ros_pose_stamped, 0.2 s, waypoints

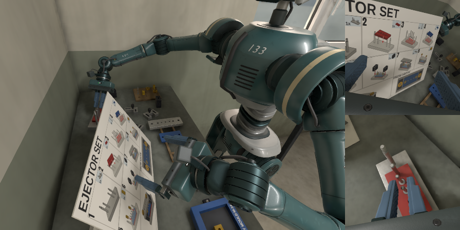R 596 -329 934, 27 57 -78, 90 -44 0, 16. L 429 189 1093, 52 -75 -40, -71 -64 28, 110. Base. Camera 498 461 1424, -28 -76 -58, -95 30 7
right_pose: {position: {x: 0.5958, y: -0.3294, z: 0.9344}, orientation: {x: -0.800, y: -0.499, z: -0.282, w: 0.178}}
right_gripper: {position: 0.0159}
left_pose: {position: {x: 0.4290, y: 0.1895, z: 1.0935}, orientation: {x: 0.793, y: -0.269, z: 0.441, w: 0.324}}
left_gripper: {position: 0.1100}
base: {forward: 0.0000, left: 0.0000, turn_left: 0.000}

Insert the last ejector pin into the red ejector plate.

right_pose: {position: {x: 0.5960, y: -0.3299, z: 0.9469}, orientation: {x: -0.800, y: -0.499, z: -0.281, w: 0.177}}
base: {forward: -0.0001, left: 0.0001, turn_left: 0.000}
